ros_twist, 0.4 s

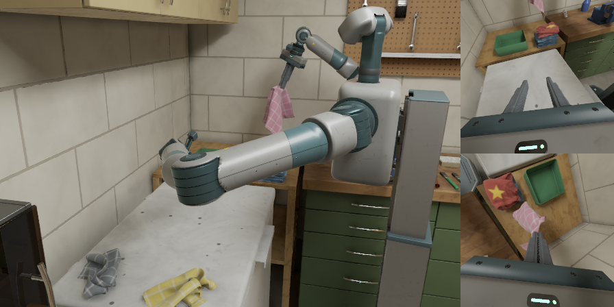R 499 -604 414, 36 -2 -93, 86 -38 34, 2. L 562 111 173, 3 -82 -57, -100 -3 0, 49. Base. Camera -34 1243 665, 38 -87 -30, -91 -40 1

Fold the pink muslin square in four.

right_twist: {linear: {x: 0.046, y: 0.090, z: 0.066}, angular: {x: 0.09, y: -0.21, z: 0.17}}
right_gripper: {position: 0.002}
left_twist: {linear: {x: 0.000, y: 0.000, z: 0.000}, angular: {x: 0.00, y: 0.00, z: 0.00}}
left_gripper: {position: 0.049}
cmd_vel: {linear: {x: 0.000, y: 0.000}, angular: {z: 0.000}}
